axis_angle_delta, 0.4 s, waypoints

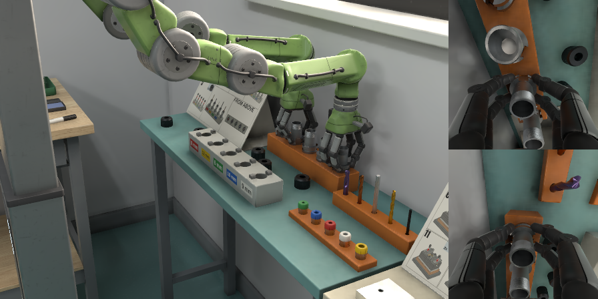R 634 -178 75, 1 0 -100, -100 -9 -1, 25, tips 19 -21 146, 18 20 146, -18 21 146, -18 -22 146. L 634 32 74, 1 -1 -100, -97 25 -1, 25, tips 19 20 146, 18 -21 146, -18 -21 146, -18 21 146. Base. Camera -199 -1179 655, 41 83 -39, 89 -45 -1

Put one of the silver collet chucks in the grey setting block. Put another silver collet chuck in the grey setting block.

right position: 0.0 -0.1 1.7; gripper: 1.0; thumb: 0.0 1.9 -0.8; index: 0.0 -2.7 -1.2; middle: 0.0 -2.8 -1.2; ring: 0.0 2.9 -1.2
left position: 0.1 0.0 1.8; rotation: 0.67 0.73 -0.14 0.8; gripper: 1.0; thumb: 0.0 -1.8 -0.7; index: 0.0 2.4 -1.0; middle: 0.0 2.4 -1.0; ring: 0.0 -2.4 -1.0
base: 0.0 0.0 0.0
